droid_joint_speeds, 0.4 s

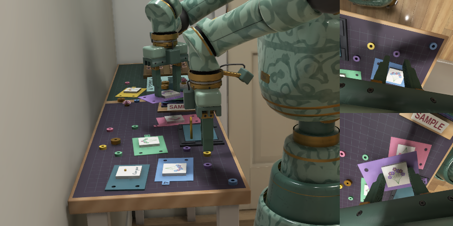R joints 66 16 -72 104 110 -132 14, 411 -29 97, 0 0 -100, -92 -40 0, 48. L joints 94 61 -114 123 97 -81 80, 379 269 58, 0 -1 -100, 14 99 -1, 29. Torso joints 320. Base. Camera 589 1147 406, -15 -94 -30, -98 17 -5

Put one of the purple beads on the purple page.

[-0.14, -0.26, 0.00, 0.10, 0.09, -0.32, -1.05, 0.61, 0.00, 0.00, 0.00, 0.00, 0.00, 0.00, 0.00, 0.74, -0.001, 0.000, 0.000, 0.000]
